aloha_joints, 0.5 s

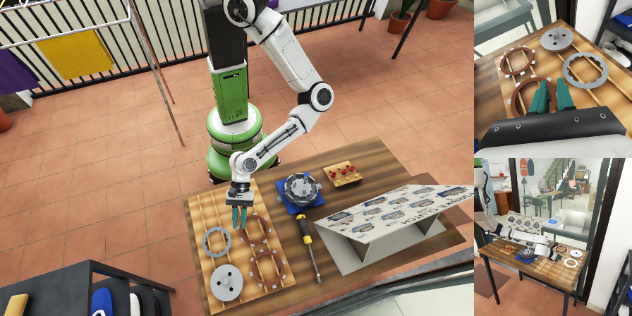R joints -48 48 115 105 5 -52 112, 792 -195 50, 74 -30 -60, -38 -93 0, 20. Torso joints 588. Base. Camera 1072 -222 884, -55 10 -83, 28 96 -7
[-0.833, 0.844, 2.006, 1.830, 0.094, -0.915, 1.949, 0.21, 0.588, 0.000, 0.000, 0.000]

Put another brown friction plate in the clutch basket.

[-0.823, 0.819, 2.016, 1.774, 0.130, -0.877, 1.928, 0.26, 0.588, 0.000, 0.000, 0.000]
